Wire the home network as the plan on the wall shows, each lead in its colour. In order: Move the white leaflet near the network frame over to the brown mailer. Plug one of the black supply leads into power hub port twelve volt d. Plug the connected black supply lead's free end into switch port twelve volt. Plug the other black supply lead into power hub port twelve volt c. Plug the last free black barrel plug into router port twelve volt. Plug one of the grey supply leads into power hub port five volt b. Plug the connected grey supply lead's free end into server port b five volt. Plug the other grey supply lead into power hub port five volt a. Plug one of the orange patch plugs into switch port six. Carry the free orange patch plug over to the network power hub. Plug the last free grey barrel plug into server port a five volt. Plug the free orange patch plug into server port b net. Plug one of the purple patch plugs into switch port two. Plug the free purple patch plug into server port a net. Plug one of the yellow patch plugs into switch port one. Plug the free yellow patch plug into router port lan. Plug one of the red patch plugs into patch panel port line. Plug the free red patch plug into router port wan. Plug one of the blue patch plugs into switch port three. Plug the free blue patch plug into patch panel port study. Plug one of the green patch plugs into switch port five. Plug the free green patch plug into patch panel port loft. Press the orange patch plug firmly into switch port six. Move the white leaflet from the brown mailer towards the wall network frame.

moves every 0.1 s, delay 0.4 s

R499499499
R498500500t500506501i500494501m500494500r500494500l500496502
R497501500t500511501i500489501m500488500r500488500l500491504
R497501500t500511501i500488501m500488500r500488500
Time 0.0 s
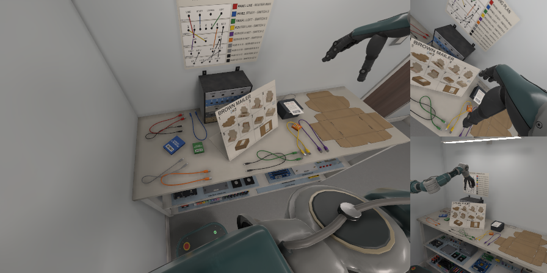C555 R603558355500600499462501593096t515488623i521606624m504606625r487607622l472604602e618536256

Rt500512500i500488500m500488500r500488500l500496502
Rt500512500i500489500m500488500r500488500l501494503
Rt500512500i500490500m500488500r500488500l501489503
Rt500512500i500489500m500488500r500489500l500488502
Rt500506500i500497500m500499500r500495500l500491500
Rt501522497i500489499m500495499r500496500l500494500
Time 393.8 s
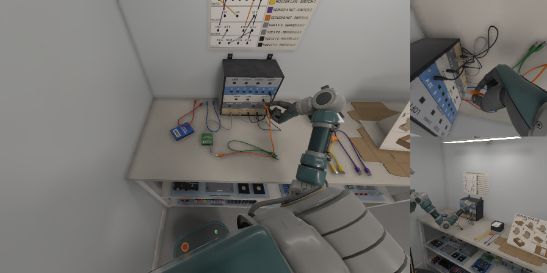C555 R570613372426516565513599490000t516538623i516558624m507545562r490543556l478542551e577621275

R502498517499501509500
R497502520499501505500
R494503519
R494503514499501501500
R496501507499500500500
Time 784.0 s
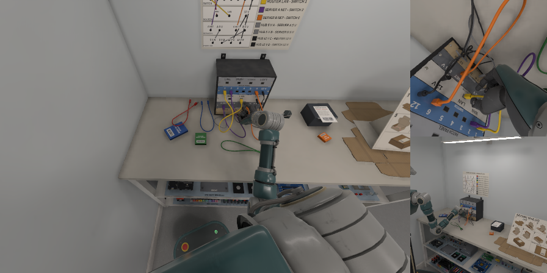C555 R548625384471500596500600500009t515530624i515563626m506544575r490540567l478539560e547634265

hold
hold
hold
R496500506
R494500513e500497512
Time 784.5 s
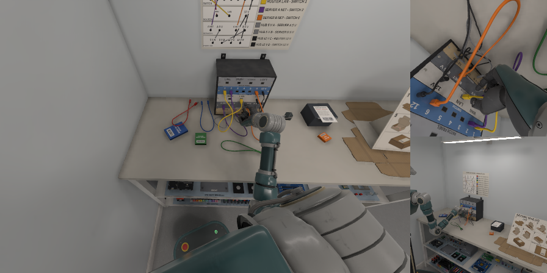C555 R548625382471500596500600500009t515530624i515563626m506544575r490540566l478539560e547634263

R493500516e500496515
R495500513e500497513
R497499507
hold
hold
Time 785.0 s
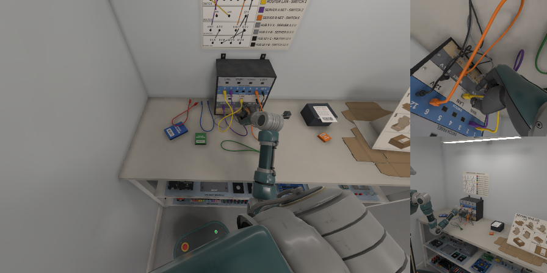C555 R547625385471500596500600500009t515530624i515563626m506544575r490540566l478539560e546634266

Rt500502500i501496500
Rt500504500i501494500
Rt500504500i501494500
Rt499504500i500494500
Rt499504500i500494500
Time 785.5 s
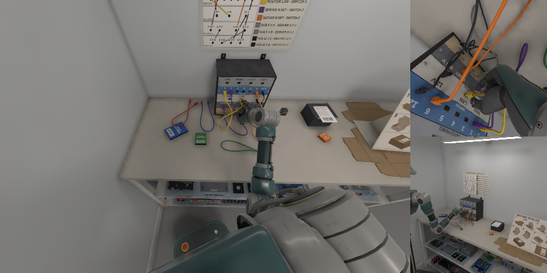C555 R546625389471500596500600500009t515530624i515563626m506544575r490540566l478539560e546633269

Rt500504500i501494499
Rt500504500i501493498
Rt500505500i501494498
Rt500505500
Rt501503500
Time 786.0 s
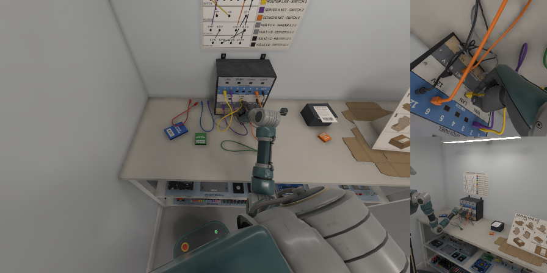C555 R546625389471500596500600500000t515536624i516555626m506544575r490540566l478539560e546633269

Rt501501500
R499500500t501501499
Rt501501499
Rt502513496i502491497m500500499l500500499
Rt504531487i505475487m500500497r500500498l501501498
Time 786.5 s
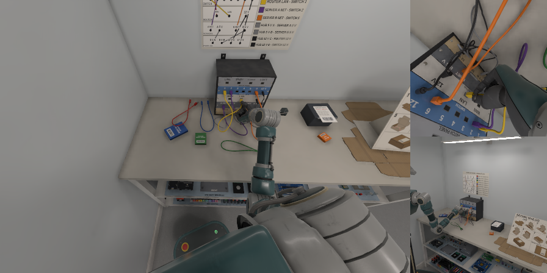C555 R546625389471500596500600500000t514538625i516553626m506544575r490540566l478539560e546633269

Rt507544475i509462474r500500497l501500497
Rt507543472i509461470m500500497r500500497l501500497
R501498500m500500497r500500497
R502497500i509461471m500500497r500500497l501500498
R502497502m500500497r500500497l500500498
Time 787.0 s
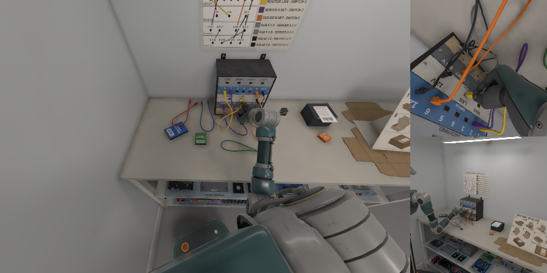C555 R546625389471500596500600500000t514542624i517549625m506544573r490540565l479539558e546633269

R501498503t510542473m500500497r500500497l500500498
R500498505500500500500m500500497l500500498
R500498506m500500497r500501498l500501498
R501497507500501500500m500500497r500501498
R500497508500501500500i510459470l500501499
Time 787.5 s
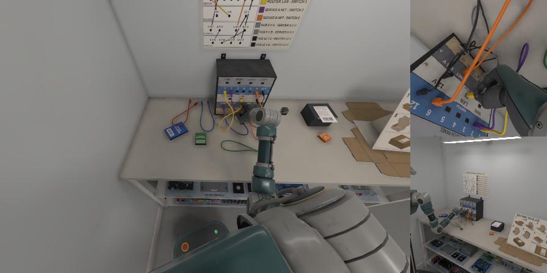C555 R547625389471501596500600499000t511544623i517550625m506544568r490540560l479539554e547633270

R499496509m500501498r499501499l500501499
R497497509500500500500
R497498510500500500500r500501499l500501499
R497499511500500500500r500501499
R499499512r500501499
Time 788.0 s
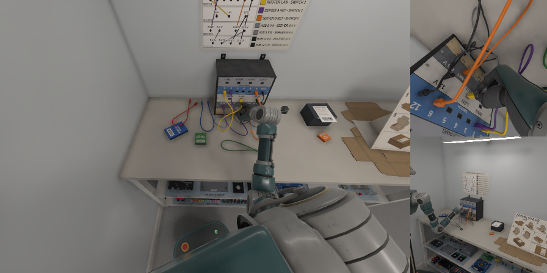C555 R547625391471503596500600497000t511545623i517551625m506544564r490541557l479540552e547633272

R500499513500501500500r500501499
R500498513
R499498512500500500500
R497499512
R496499512
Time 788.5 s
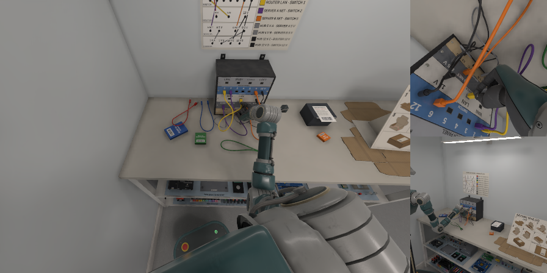C555 R547625392471505596500600495000t510545623i517551625m506545563r490542556l478542551e547632275

hold
hold
R496500509503501499500
R497500507505501499500
R497500504505500500500
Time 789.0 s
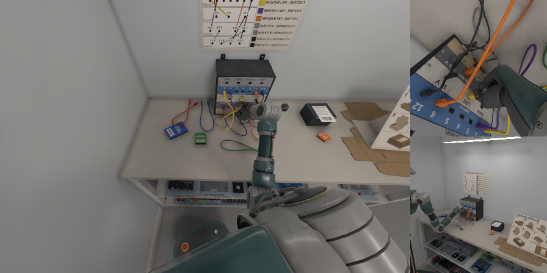C555 R547625392471506596500600494000t510545623i517551625m506545563r490543556l478542551e547632276

R497500502504500500500t511540475i510459471
Rt509529484i507469481m500499503r500499502l500499501
Rt506505497i502493495m500498507r500498506l501499503
Rt505487501i499511500m500499506r500497506l501498507
Rt504486501i498514500m500499508r500499507l500499505
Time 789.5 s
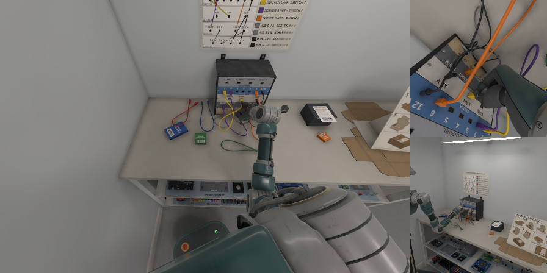C555 R547625391471502596500600498000t510545623i517551625m506545563r490543556l478542551e546632273

Rt503486502i497515502m500500506r500500505
Rt500493501i497513502m500500503r500501505l500500502
R499499499t499499500i499502500m500501501l501499502
R500499497i500498500r499500503l501500502
R501499490
